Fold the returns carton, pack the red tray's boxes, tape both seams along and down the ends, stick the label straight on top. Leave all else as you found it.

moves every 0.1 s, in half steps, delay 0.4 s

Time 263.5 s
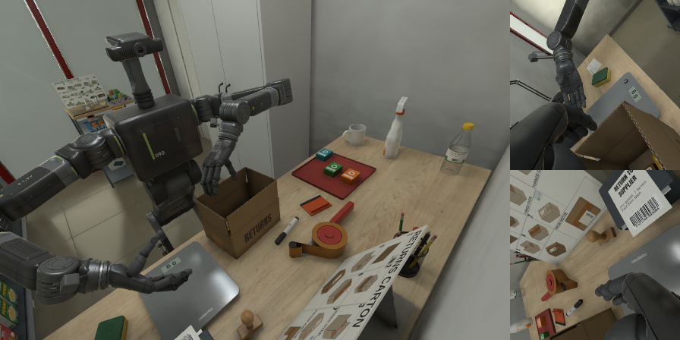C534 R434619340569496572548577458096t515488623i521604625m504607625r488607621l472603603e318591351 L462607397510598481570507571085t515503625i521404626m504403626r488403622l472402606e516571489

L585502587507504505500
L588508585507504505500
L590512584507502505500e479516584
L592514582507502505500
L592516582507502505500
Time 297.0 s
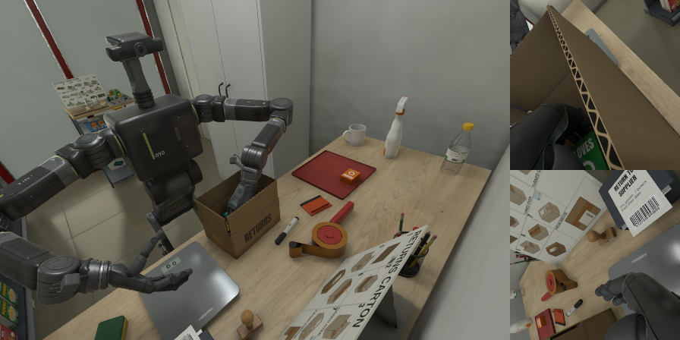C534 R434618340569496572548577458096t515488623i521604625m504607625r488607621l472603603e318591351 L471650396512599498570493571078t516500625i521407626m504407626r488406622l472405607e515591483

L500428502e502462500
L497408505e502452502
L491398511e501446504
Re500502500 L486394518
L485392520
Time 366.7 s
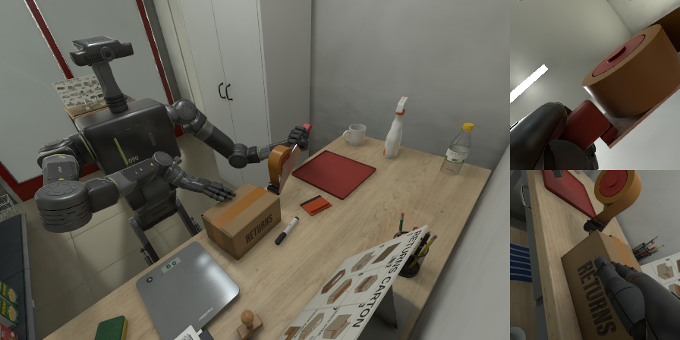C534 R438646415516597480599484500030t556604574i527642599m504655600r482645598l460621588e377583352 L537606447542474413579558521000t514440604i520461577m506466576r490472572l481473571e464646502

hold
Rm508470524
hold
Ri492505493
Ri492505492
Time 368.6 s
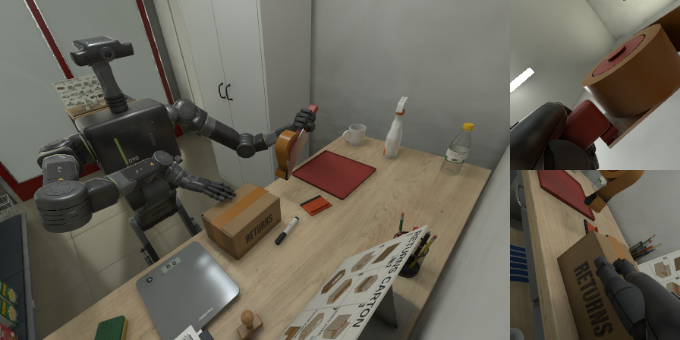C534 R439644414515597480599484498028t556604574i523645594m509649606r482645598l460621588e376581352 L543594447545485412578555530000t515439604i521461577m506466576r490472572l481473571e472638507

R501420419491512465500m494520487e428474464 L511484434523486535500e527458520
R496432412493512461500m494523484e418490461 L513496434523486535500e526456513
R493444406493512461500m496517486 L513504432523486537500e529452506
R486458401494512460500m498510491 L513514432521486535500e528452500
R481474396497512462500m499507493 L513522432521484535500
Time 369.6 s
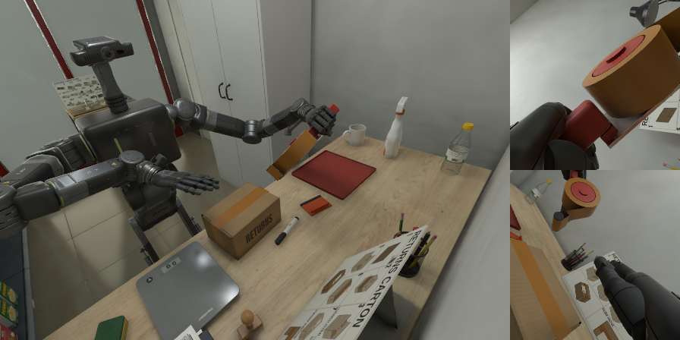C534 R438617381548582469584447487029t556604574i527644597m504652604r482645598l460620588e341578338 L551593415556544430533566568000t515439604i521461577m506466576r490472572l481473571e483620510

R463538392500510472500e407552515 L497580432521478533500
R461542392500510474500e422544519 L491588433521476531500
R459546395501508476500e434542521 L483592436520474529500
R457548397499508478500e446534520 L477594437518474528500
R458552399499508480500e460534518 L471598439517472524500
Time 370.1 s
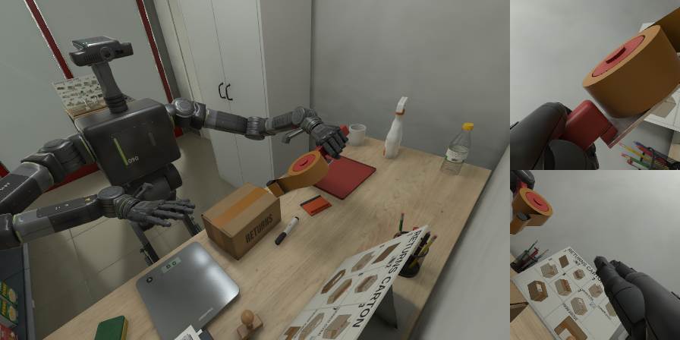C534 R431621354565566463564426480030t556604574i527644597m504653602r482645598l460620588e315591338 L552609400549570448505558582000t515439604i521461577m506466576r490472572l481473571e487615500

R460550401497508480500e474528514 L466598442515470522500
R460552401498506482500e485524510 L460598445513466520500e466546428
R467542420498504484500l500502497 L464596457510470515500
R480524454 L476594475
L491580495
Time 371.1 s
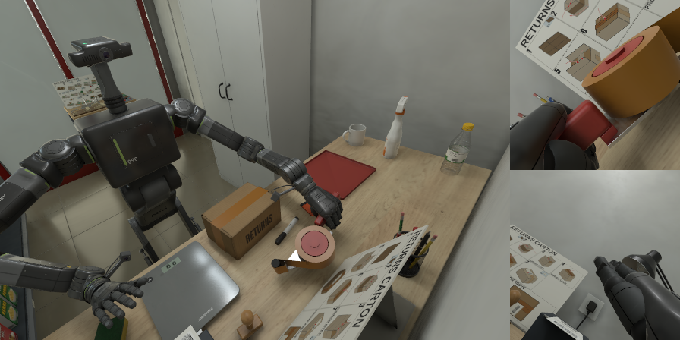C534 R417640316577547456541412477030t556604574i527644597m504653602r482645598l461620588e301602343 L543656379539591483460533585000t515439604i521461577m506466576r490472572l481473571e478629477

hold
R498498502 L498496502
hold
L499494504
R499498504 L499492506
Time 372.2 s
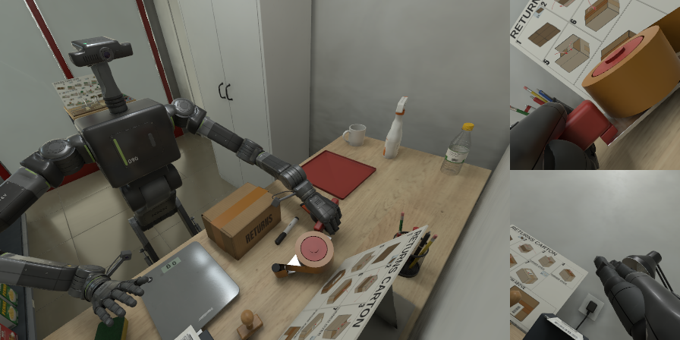C534 R417640316576547456541412476030t556604574i527644597m504653602r482645598l461621588e301602343 L543659379538591482460534585000t515439604i521461577m506466576r490472572l481473571e477630477

Lt499527510i501497508m500495512l500495511
L498496502t498531510i501495510m500495512r499495513l498495511
L498496502498500500500t500533510i501494511m500493512r499493512l498493510
Lt504531509i500492510m500492512r499492512l498492510
L498496502i499491510m499491512r500491512l500490509
L498500502i499490510m499490511r500490511l499490509
Li500489509m499489510r500489510l498489508
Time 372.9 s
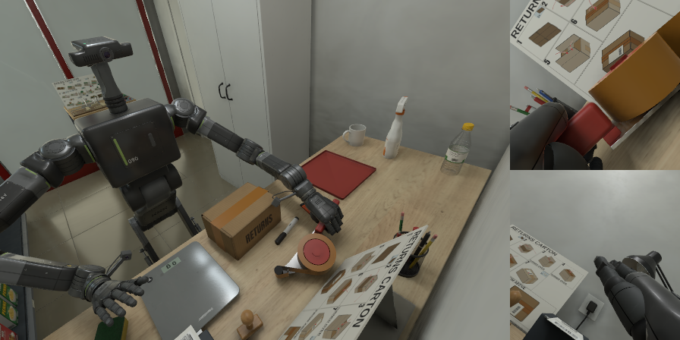C534 R417640316576547456541412476030t556604574i527644597m504653602r482645598l461621588e302602343 L543659379538591482460534585000t514470616i522458588m506461590r489467587l477467584e477630477

Lt501501500i501488508m499488509r500488510l495489507
Lt501499501i502489507m500487509r500487509l495488506
L498496502t500499501i500496505m500486508r499486508l496487505
Lt497498501i499500504m500489506r499485507l498490504
Lt495497500i499501503m500492505r499486506l499493503
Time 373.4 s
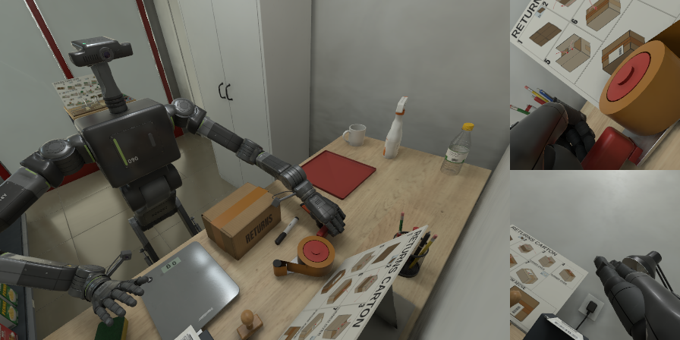C534 R417640316576547456541412476030t556604574i527644597m504653602r482645598l461621588e302602343 L543659379538591481460535585034t519492622i521442604m504444608r489451606l476451598e477630477

Rt503498501i499498502l500500499 Lt495497500i500499504m500494505r500489504l501495502
Rt519481511i498490510m500493506r501498502 Lt496498499i500498504m500496504r500492504l501495502
Rt521452530i496478519m500481515r502490509l501499501 Lt497500500i500497504m500495504r500494503l501495502
Rt500424544i495471522m500466520r504477517l505495505 Lt497499500i500497504m500495504r500495503
Rt457410540i496473517m500466516r504475517l509489510 Lt498497500i500496504m500495504r500496503l500496502
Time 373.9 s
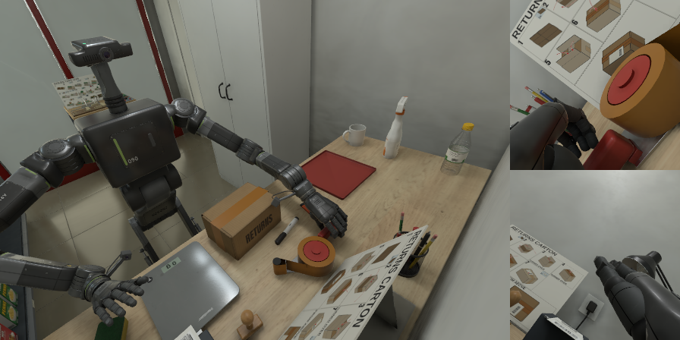C534 R417640316576547456541412476030t556604574i527643597m504653602r482645598l461621588e302602343 L543659379538591481460534585043t515490623i521437612m504428619r488429617l471436605e477630477

Rt441429522i498482509m500476509r503475513l509488510 Lt498501499i500496503r500497502l500496502
Rt458458505m500485503r502483507l505493505 Lt499500499i500495503l500496501
Rt482481497i500497501l502496502 Lt499499499i500495503l499495501
Rt491492498l501499501 Lt506502501i500496503l499494501
Lt510504502i500497503r500499500l499495501
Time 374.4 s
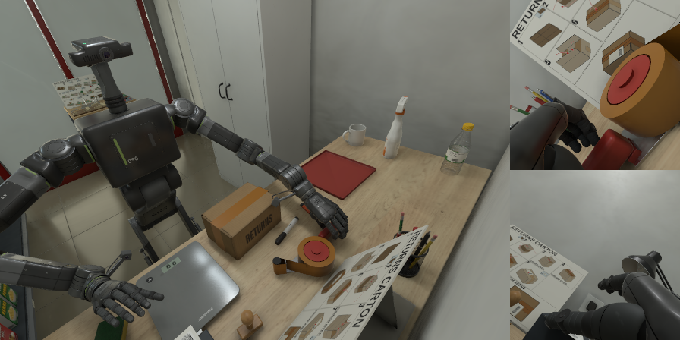C534 R417640316576547456541412477090t538506626i521609623m504614625r487617618l470608600e302602343 L543659379538591481460534585048t512489623i521431618m504420625r488421622l472429608e477630477

Rl501499501 Lt510504502i500497503l499495500
Rl501499500 Lt508502501i500496502l500496500
Lt505501500i500495502r499499499
Lt501502500
Rt500502501i500498501r500498501l499500500 Lt496500501i500496501m500497500r499498500l501498500
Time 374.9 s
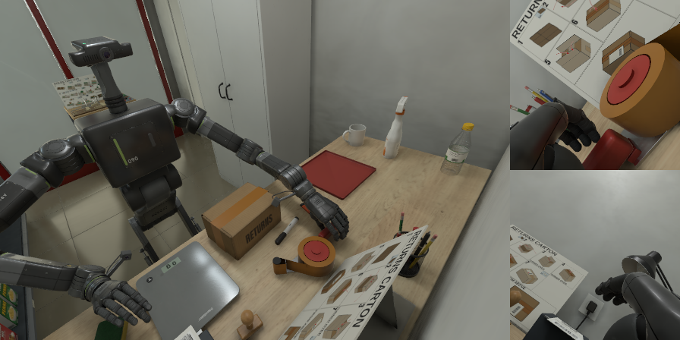C534 R417640316576547456541412476096t516488623i521606624m504606625r488607621l471605602e302602343 L543659379538591481460534585056t520493624i521424623m504420625r488420622l471421610e477630477

R502498500t500512502i500489502m500494500r500493501l500495503 Lt490501500i500492500m500492500r500492500l502492499
R506500499t500517501i500484501m500488500r500487500l500490504 Lt489507500i500487500m500487500r500487500l502488498
R510504497m500488500l500489504 L500480502500500498500t494510500i500487500m500487500r500487500l501489497
R512506496t500510500i500491500m500488500r500489500 L500452502t500508500
R512504496t500511500i500490500m500488500r500488500l500491501 L500422502l500497499
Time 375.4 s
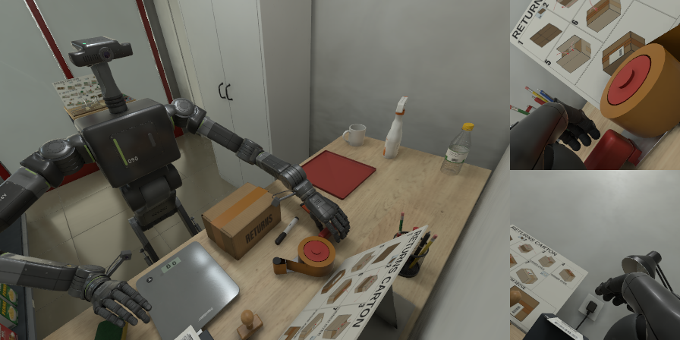C534 R417640316576547456541412476096t515491624i521602625m504605625r488605622l472599605e302602343 L543659379538591481460534585061t519493625i521417625m504417625r487417622l471415609e477630477

R512504496t500514500i500488500m499488500r500488500l500488500 L498412502
R509504495t500512500i500490500m499488500r500488500l500488500 L488416516504508501500t501500500
R509506495t500510500i500489500m500488500r500488500l500495500 L471430538511520505500
R509504495t500503500i500495500m500489500r500489500l500495500 L458442558515530506500
R512504498t500502500i500494500m500495500r500495500l500496500 L451450565517536508500
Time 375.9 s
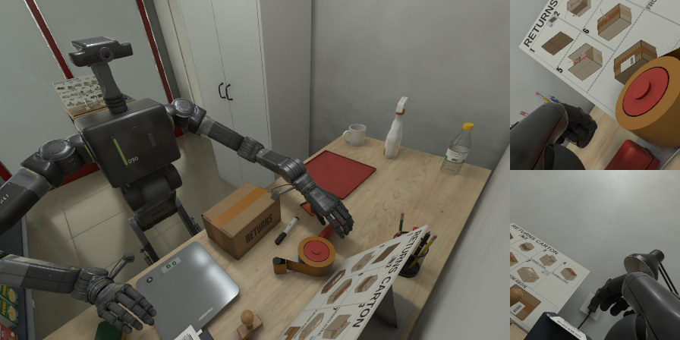C534 R420641315577547456541412476055t515513624i521581626m504585625r488585622l473582609e304603343 L543647379539590481460535585083t514502624i521404625m504404625r487404622l472403606e480627477

R512504498t500503500m500496500r500497500 L450454563517536508500
R510506497t500504499i500496499m500499499 L448456562519536509500
R509506493t501513497i500492498m500495499 L446460560519536509500
R509504495t500502500i500499500m500499500 L446462560519536509500
R509504495t500498501i500503501 L446466560519534507500
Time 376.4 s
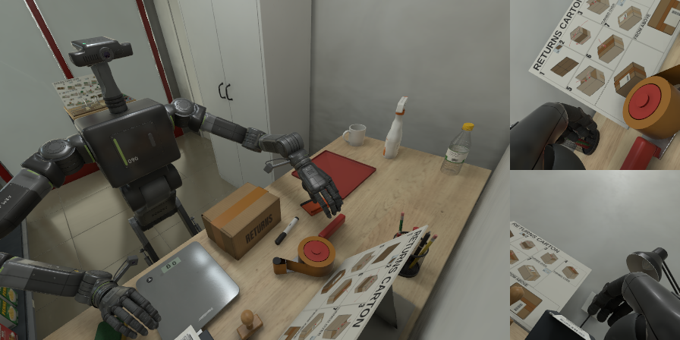C534 R423643313577547456541412477035t515521624i521570626m504571625r488572622l472573609e307605342 L534634391531594484479524595083t515502624i521404625m504404625r487404622l472403606e485620488

R509504495 L444468560519534507500
R509506495m500501500 L442472559519534509500
R511506494 L442474559519534509500
R512506496 L441476557519534509500
R509504495 L441478557519534509500
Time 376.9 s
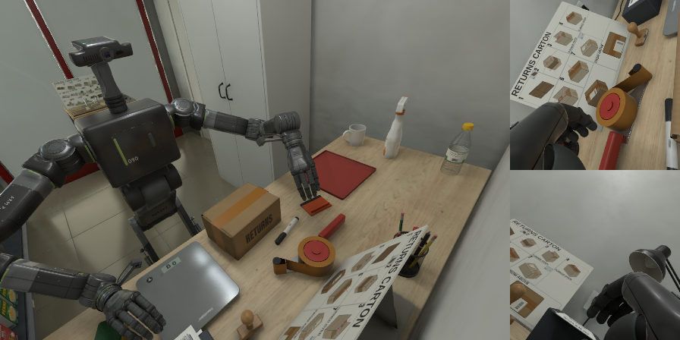C534 R425644312577547456541412476029t515525624i521569626m504569625r488571622l472572609e310606342 L521625405523597491505508600083t515502625i521404625m504404625r487404622l472403606e488613497

R509504495500502500500 L442482559519534509500
R509504495e518500498 L440486559519534509500
R521504491 L440488559519534509500
R534500481 L439490557520534511500
R541500478 L439494557518534512500e501486522
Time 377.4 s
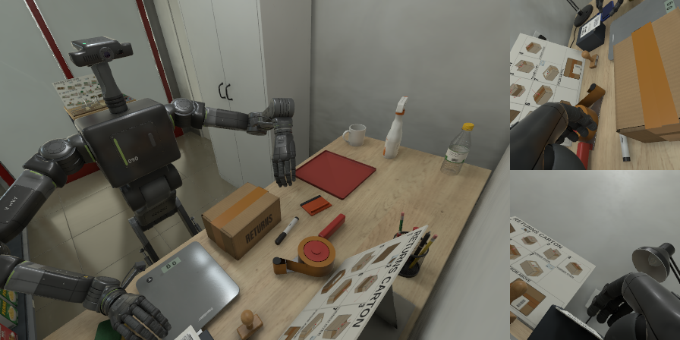C534 R428646310576547456541412476031t515524624i521570626m504570625r488571622l472572609e313608342 L507621419515599501532494594083t515502625i521404625m504404625r487404622l472403606e489609503

R535496479 L440496559517534510500e502476528
R520496487 L454496547513526508500e502476526
L471496526509516505500e502484514
hold
R498498500
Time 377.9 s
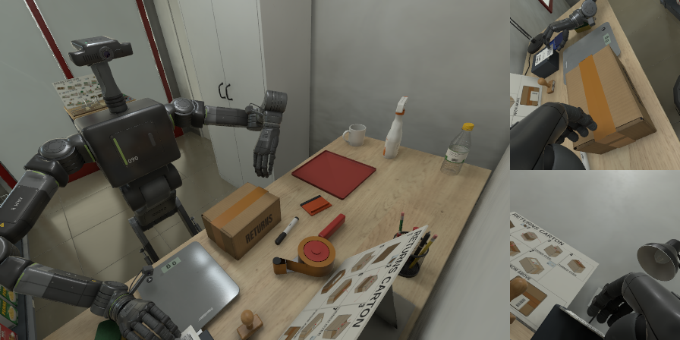C534 R436647306576547455541412476031t515524624i521570626m504570625r488571622l472572609e321609341 L493619433510599513558484580083t515502624i521404625m504404625r487404622l472403606e489605508

hold
hold
hold
hold
L496500501
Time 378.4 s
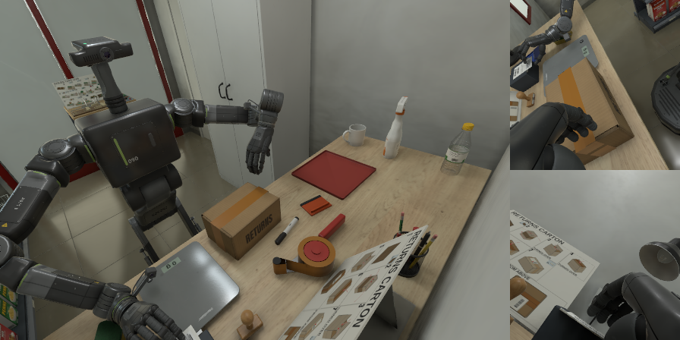C534 R437647305576547455541412476031t515524624i521570626m504570625r488571622l472572609e322609341 L490619436509598516564482575083t515502624i521404625m504404625r487404622l472403606e489603510

hold
hold
hold
R474498516t500497500i500503500m500503500r500502500l500503500 L512502484498488500500t500497500i500503500m500503500r500503500l500503501
R448496530t500491500i500508500m500509500r500508500l500508500 L528504468496476503500t500492500i500509500m500509500r500508500l500508503
R429484540t500486500i500513500m500514500r500513500l501512500e432480503 L539508458494468503500t500489500i500512500m500512500r500511500l500509503
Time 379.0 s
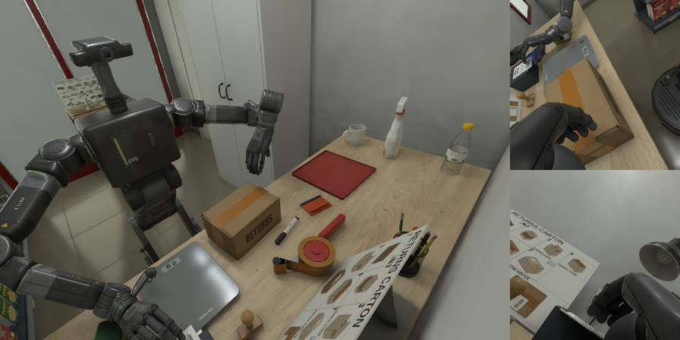C534 R437647305576547455541412476031t515524624i521570626m504570625r488571622l472572609e322609341 L490619436509598516563482575083t515502624i521404625m504404625r487404622l472403606e489603510

R435466543500498500500t500483500i500516500m500516500r500515500l500516499e434468503 L538506456492466503500t500489500i500512500m500512500r500511500l500510502
R474452560505492507500t500482500i500517500m500517500r500517500l500516497 L538508456492466501500t500489500i500512500m500512500r500512500l500511500
R513442581512486516500t500482500i500518500m500517500r500518500l500515495 L540508456494466501500t500491500i500505500m500505500r500505500l500504500
R538440600515480522500t500482498i500517498m500518500r500517500l500513494 L541510458494468503500t500497500i500504500m500505500r500505500l500503499
R537442606513478522500r500510500e509452489 L541510458494468503500t500497500m500502500l500502500
R530448611511476523500r500506499e512442486 L539510458492466503500i500503500
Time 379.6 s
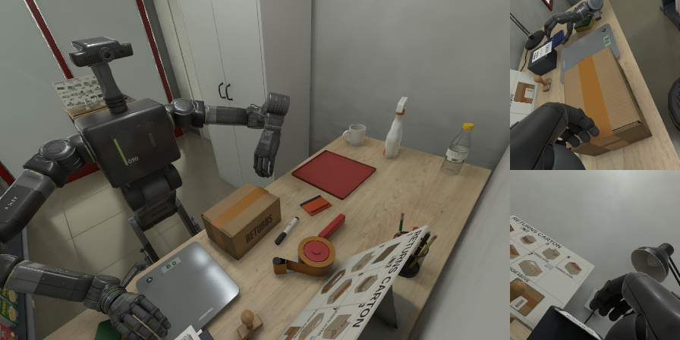C534 R425643313576547456541412476063t515509625i521586626m504586625r488586622l472589609e309604341 L496621428503599513547487587058t515490625i521418625m504417625r487416622l473415610e490605505

R522452614512474525500 L537510459494466501500t501489498i500507499m500503499l500501500
R516460617510472527500r500502500 L537510459494468501500t500498500i500502500m500501500
R513468619508472527500 L537512459494468501500t500501500i500498500m500499500
R512478617504472530500e549422489 L538514456492468501500
R512486617502472532500 L538518456492466501500i500498500m500499500
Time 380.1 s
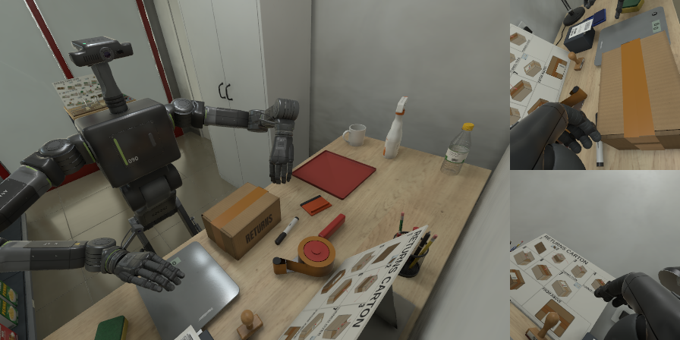C534 R432631337572564474560423476096t515488623i521602625m504606625r488606622l472604602e311592339 L506624417497600509521492597044t515483625i521424625m504424625r487423622l472421609e490606499

R514494613501476536500 L539518458494468503500
R515500609501478538500 L537518461494468503500
R520506600502482540500e610394523 L537520459494468501500
R525510593502484540500e621392540 L539522458494466501500
R530512587502488542500e627390557 L538526456494466501500
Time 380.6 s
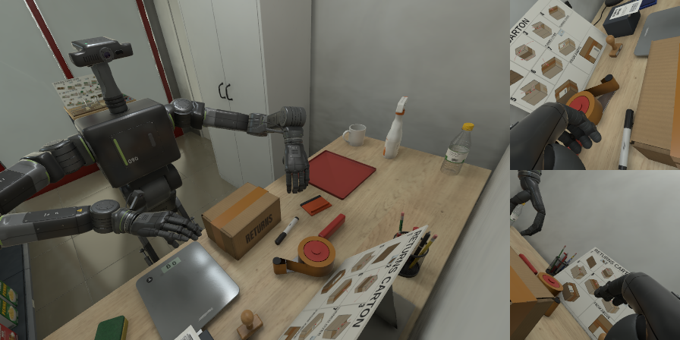C534 R436627368556583493582444490096t515488623i521602625m504606625r488607622l472604602e324575337 L516628405493600503492497600044t515482624i521424625m504424625r487423622l472422609e490608493

R531516576504490540500e619406568 L539526458492466501500
R521524552504494526500e583452547 L534530457492468501500
R507534523502498512500 L534534457494468503500
R498534502 L534536455494466503500
R495528497 L534536453494466501500
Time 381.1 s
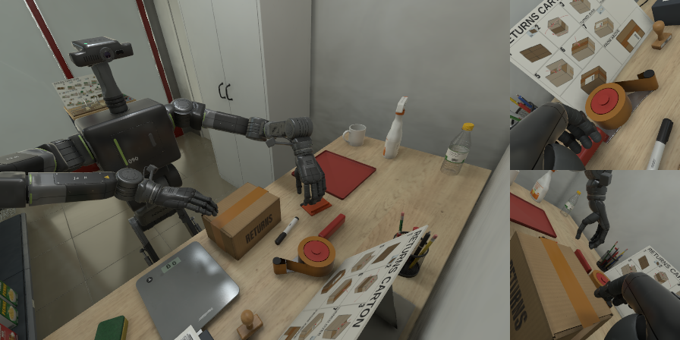C534 R441630388529596499596471500096t515488623i521602625m504606625r488607622l472604602e351551347 L525633396491600497468500595044t515482624i521424625m504424625r487423622l472422609e489610485

R496520499 L534540455494466501500
R498516502 L535542461494470501500
R498510502i500504499 L523528475496480501500
Ri500505498
L502500498
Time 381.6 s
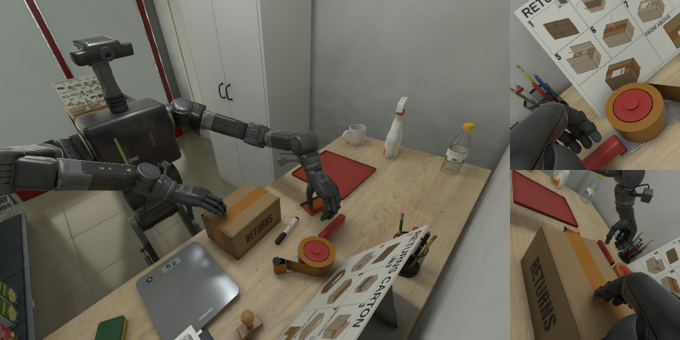C534 R442637393521598500598479501096t515488623i521602625m504606625r488607622l472604602e358554348 L534642385490599489444504583044t515482624i521424625m504424625r487423622l472422609e486612475

Ri500503499m501499501
Ri501500500
Ri500499501
hold
Rm501498501
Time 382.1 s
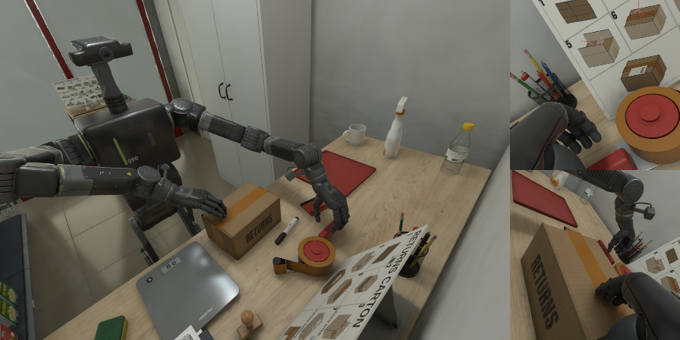C534 R443638393523597500597477501096t515488623i521607624m504607625r488607622l472604602e357556347 L538647380491599486435505575044t515482624i521424625m504424625r487423622l472422609e485613470

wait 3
Rm500498501
hold
hold
Ri500502499
hold
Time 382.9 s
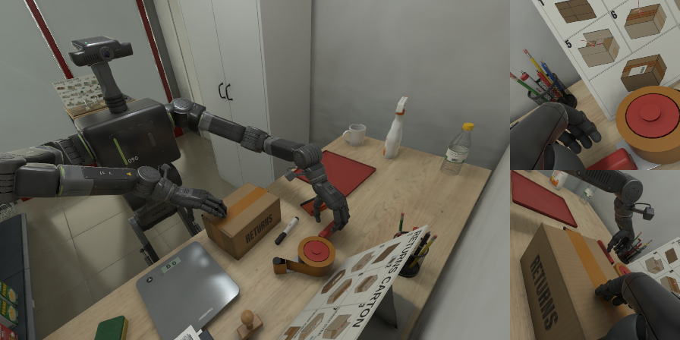C534 R443638393523597500597477501096t515488623i521604625m504607625r488607622l472604602e357556347 L538647380491599486435505576044t515482624i521424625m504424625r487423622l472422609e485613470

hold
Rm501497502
Ri501504499
hold
Ri500503499
Ri500499500
Rm500497501
hold
hold
Rm500497500
hold
hold
Rm501497501
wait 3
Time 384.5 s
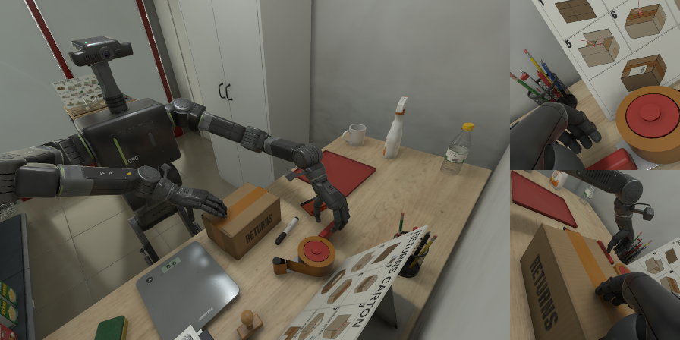C534 R443638393523597500597477501096t515488623i521606624m504607625r488607622l472604602e357556347 L538647380491599486435505576044t515482624i521424625m504424625r487423622l472422609e485613470

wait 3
L498526502
Rm500497502 L498554502
L498570500
Rm500496502 L498558500
L498544500
L498528500
L498512500
hold
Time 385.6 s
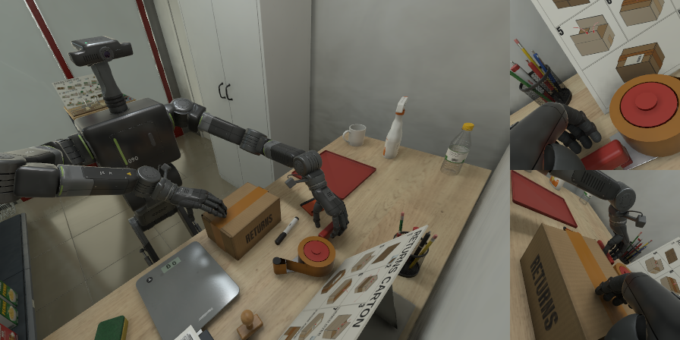C534 R443638393523597500597477501096t515488623i521606624m504607626r488607622l472604602e357556347 L538657380491599486435505576044t515482624i521424625m504424625r487423622l472422609e483617470

hold
hold
hold
Rm501496500 L496500503t500498500i500503500m500503500r500503500l500503500
L495500505t500495500i500505500m500505500r500506500l500505500
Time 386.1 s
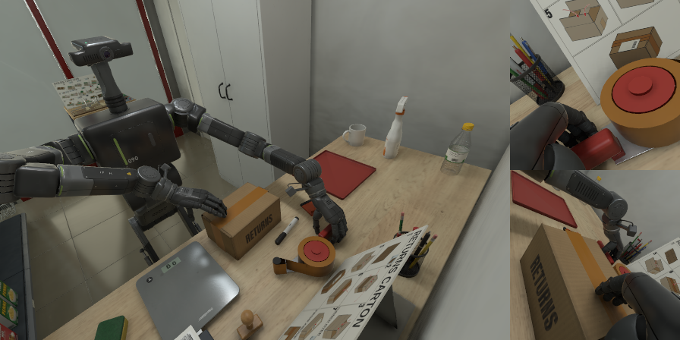C534 R443638393523597500597477501096t515488623i521606624m504607626r488607622l472604602e357556347 L538662381491599486435505576043t515482624i521424625m504424625r487423622l472422609e482618470

L493500507l500505500
L493500507t500496500i500505500m500505500r500506500l500505500
L493500507t500496500i500505500m500505500r500506500l500505500
L493498507t500497500i500499500m500505500r500506500l500505500
Rm500496502 L493498507t500497500i500498500m500505500r500506500l500505500
L493498507t500497500m500505500r500506500l500505500
Lt499497500m500505500r500506500l500505500
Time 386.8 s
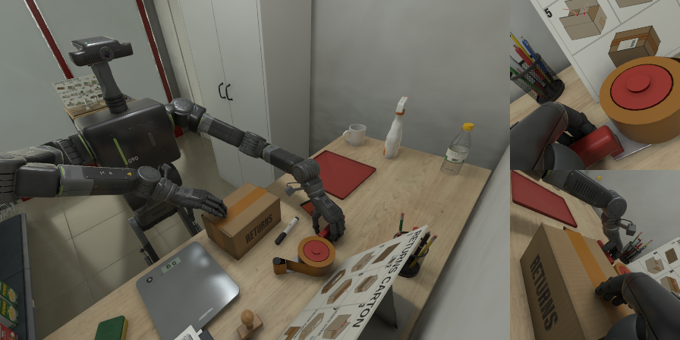C534 R443638392523597500597477501096t515488623i521606624m504607625r488607622l472604602e357556347 L537662382491599486435505576030t515476624i521431625m504431625r487432622l472430609e482619472

L496498503t499497500m500505500r500506499l500505500
Lt500497500m500505500r500506499l500505500
Lt500496500m500505500r500504500l500505500
Lt500499500i500501500m500501500r500498500l500499500
L498500502502500498500t502483495i499510498m500504498
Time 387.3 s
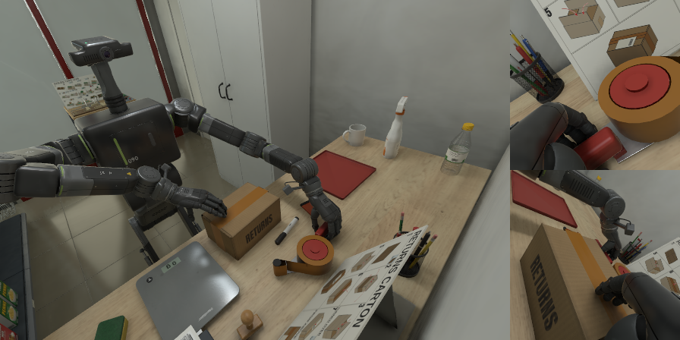C534 R443638393523597500597477501096t515488623i521606624m504607625r488607622l472604602e357556347 L536662383491599486435505576024t515471624i521428625m504437625r487440622l472437609e482620474

Rm501496501 L502498500507506491500t504467486i499518495m500508496
L506494497512512482500t506458478i499522492m500512494r501501499
L507488495515516478500t504469483i500519493m500511495r501504498l501504499
L507486495517518475500t501482490i500517493m500507497r501506498
L507486495519518475500t500484492
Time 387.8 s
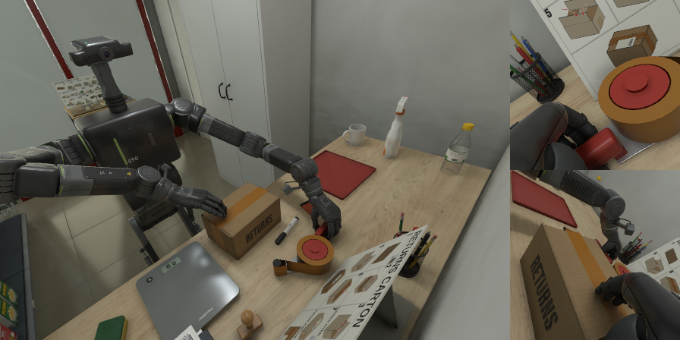C534 R443638393523597500597477501096t515488623i521606624m504607625r488607622l472604602e357556347 L536662383493599488436505576009t516462622i520435624m504441624r487439622l472437609e482620474

L507488495517518475500t500482491i499519493m501503500l501502500
L504492497512512482500t500481490m501503500r500502500l501502500
Li498519493m501505499l501503499
L498496502t500480489i498519492m500506498l501504499
Li500520492m500506497r500502500
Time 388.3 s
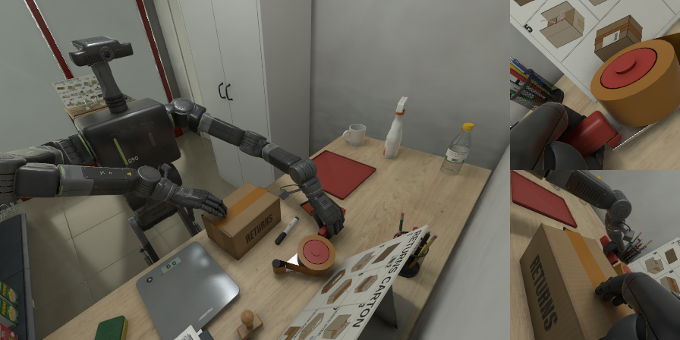C534 R443638392523597500597477501096t515488623i521606624m504606625r488607622l472604602e357556347 L539661382510599501448504585000t518450618i521441622m504452620r488445620l472439609e483617470

Li503520491
Lt500479489m500506496
Li492515493m500505497r500502499l500505499
Lt499480490i492512495m500503497l498502500
Lt499512501i494515492m501509492r502515491l503515495
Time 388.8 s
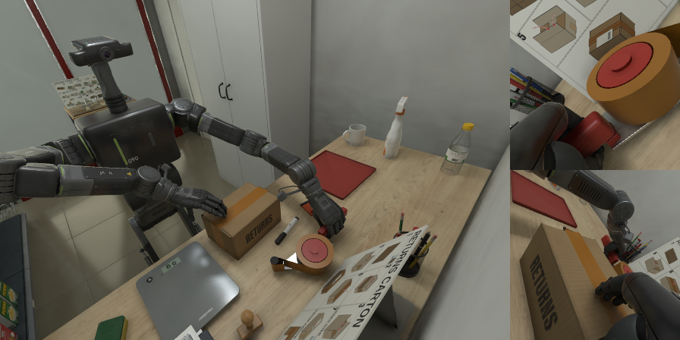C534 R443638393523597500597477501096t515488623i521606624m504606625r488607622l472604602e357556347 L540660383514599503450504586000t519451619i528444623m505454621r488447620l473439609e483616470

Lt499529505r502515490
Lt498536505r502515490l505514495
Lt499532503r502513488l506512493
Rm500497501 L498498500t497523500m500501499r501512487l505512492
Lt498508499i500502499r501511487l505511491
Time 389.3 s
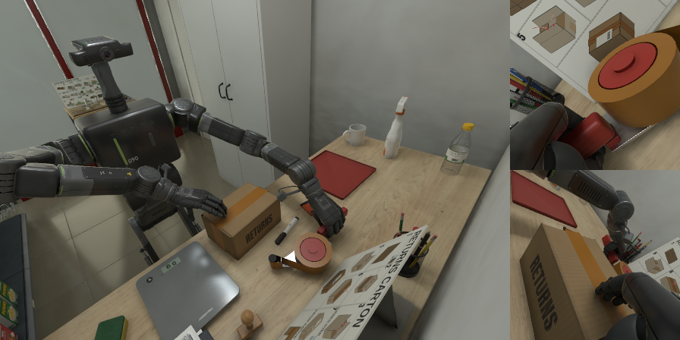C534 R443638393523597500597477501096t515488623i521606624m504606625r488607622l472604602e357556347 L540660382514599503450504587000t516460620i521450620m505460616r489460613l474449606e483616470

Lt499498500r502510486l504511490
Lt500493500r503508486l505509490
Lr504507485l504506491
Rm500496502 Lt500497500r503503489l503503493
Lt500497501r501501493l503501495
